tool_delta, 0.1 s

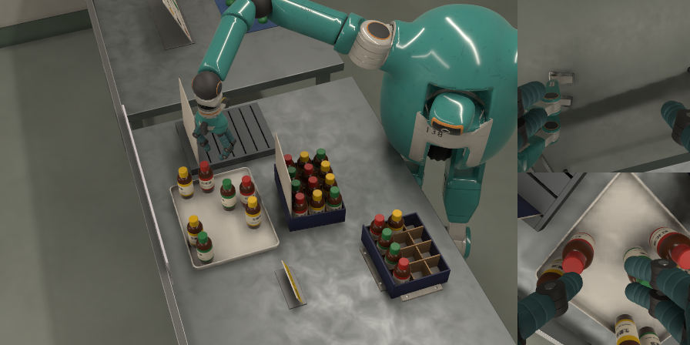R -176 1445 1354, 0 100 1, 89 0 -46, 32, tips 0 -25 145, 12 24 146, -12 24 146. L 907 1332 1134, 0 100 1, -9 1 -100, 90, tips 0 54 146, 12 -53 147, -12 -53 147. Base. Camera 1619, -3 75 66, 100 4 0

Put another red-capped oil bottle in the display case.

R496469523502500500500 L500500500 B500500500
